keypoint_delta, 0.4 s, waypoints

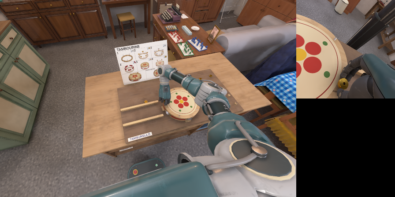R 124 684 415, 0 100 0, 7 0 -100, 22, tips 15 28 125, 24 64 125, 7 65 125, -10 40 66, -21 39 60. Base. Camera 762, 0 84 54, 100 0 0

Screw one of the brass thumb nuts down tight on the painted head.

R500500500507501481495500520t502520493i499492497m499493497r500500497l501500497
